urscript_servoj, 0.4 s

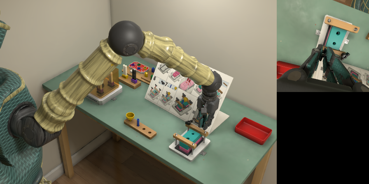R joints 162 33 -36 98 -18 -48 -21, 541 -744 133, 0 0 -100, 21 98 0, 13. Torso joints 536. Base. Camera -669 -1052 1230, 70 38 -60, 47 -88 0
servoj([2.8249, 0.5718, -0.6338, 1.7170, -0.3129, -0.8420, -0.3735])
rq_move(225)
set_torso([0.536])
set_base([0.000, 0.000, 0.0000])

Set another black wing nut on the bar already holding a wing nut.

servoj([2.8032, 0.5785, -0.6461, 1.7051, -0.2935, -0.8220, -0.4010])
rq_move(255)
set_base([0.000, 0.000, 0.0002])
